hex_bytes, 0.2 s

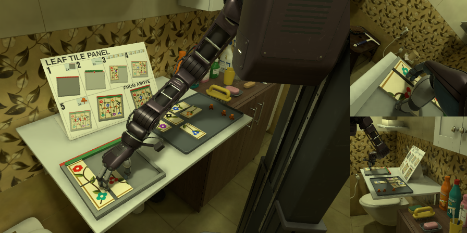R -143 546 474, -11 99 -10, -73 -15 -67, 54, tips 12 5 104, 20 72 105, 5 72 105, -8 33 54, -18 33 49. Base. Camera 577, 3 55 83, 100 -5 0

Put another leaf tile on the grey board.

80B82C80A800800800558800800800800800800800800800800800800800800800800800800
